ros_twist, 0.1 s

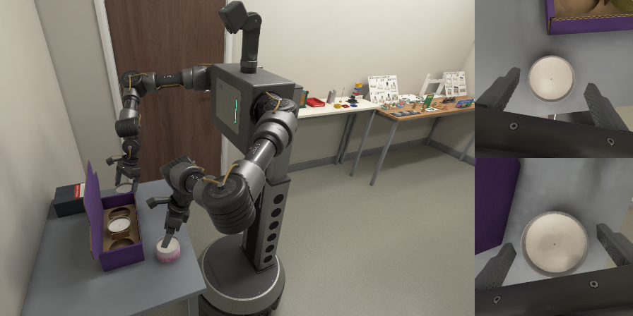R 550 -167 868, 31 15 -94, 44 -90 0, 110. L 454 225 927, 32 -12 -94, -35 -94 0, 87. Base. Camera 560 874 1608, -42 -75 -51, -89 46 6

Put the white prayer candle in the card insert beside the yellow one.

right_twist: {linear: {x: 0.002, y: 0.001, z: -0.003}, angular: {x: 0.00, y: 0.00, z: 0.00}}
right_gripper: {position: 0.070}
left_twist: {linear: {x: 0.000, y: 0.000, z: 0.000}, angular: {x: 0.00, y: 0.00, z: 0.00}}
left_gripper: {position: 0.087}
cmd_vel: {linear: {x: 0.000, y: 0.000}, angular: {z: 0.00}}
